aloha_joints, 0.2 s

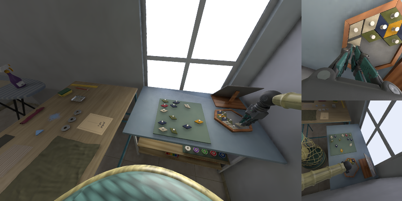R joints 120 42 35 89 117 59 -83, 815 -372 68, -1 1 -100, 92 38 0, 10. Torso joints 614. Camera 126 36 669, 67 33 -67, 45 -89 0
[2.088, 0.726, 0.612, 1.559, 2.035, 1.027, -1.454, 0.09, 0.614]

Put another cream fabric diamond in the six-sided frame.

[2.083, 0.725, 0.611, 1.559, 2.028, 1.018, -1.451, 0.00, 0.614]
